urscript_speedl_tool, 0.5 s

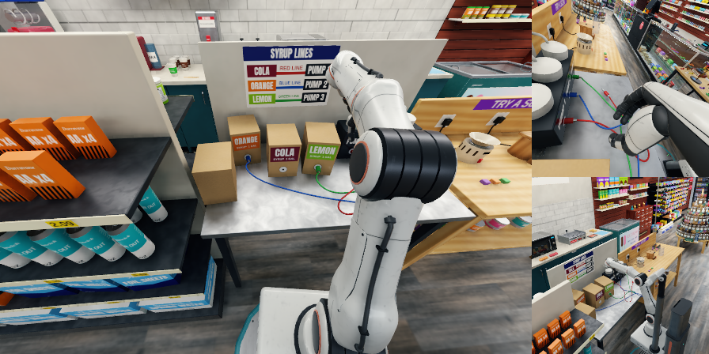R 378 401 618, 6 97 22, 89 5 -44, 32, tips 22 40 177, 33 93 178, 9 93 178, -14 57 94, -31 55 84. Base. Camera 622, 0 70 71, 100 0 0

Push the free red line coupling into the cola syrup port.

speedl(in_tool([0.048, 0.239, 0.109, -0.12, -0.05, 0.40]), a=5)
rq_move(195)
set_thumb([0.000, 0.000, 0.000])
set_index([0.000, 0.000, 0.000])
set_middle([0.000, 0.000, 0.000])
set_ring([0.000, 0.000, 0.000])
set_little([0.000, 0.000, 0.000])
set_base([0.000, 0.000, 0.000])
